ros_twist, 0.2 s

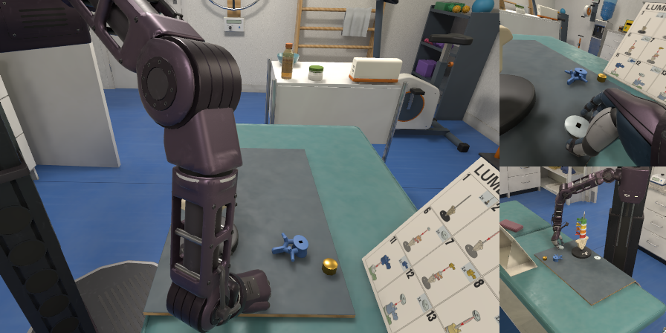R 165 -452 22, 15 44 -88, 94 -34 0, 29, tips 13 11 104, 13 68 105, 5 37 62, -8 34 56, -18 33 50. Base. Camera -80 -731 525, 57 63 -53, 75 -67 2

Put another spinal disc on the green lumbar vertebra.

twist: {linear: {x: 0.000, y: -0.002, z: -0.003}, angular: {x: 0.00, y: 0.00, z: 0.00}}
gripper: {position: 0.029}
thumb: {thumb_x: 0.000, thumb_y: 0.000, thumb_z: 0.000}
index: {index_x: 0.000, index_y: 0.000, index_z: 0.000}
middle: {middle_x: 0.000, middle_y: 0.000, middle_z: 0.000}
ring: {ring_x: 0.000, ring_y: 0.000, ring_z: 0.000}
little: {little_x: 0.000, little_y: 0.000, little_z: 0.000}
cmd_vel: {linear: {x: 0.000, y: 0.000}, angular: {z: 0.00}}
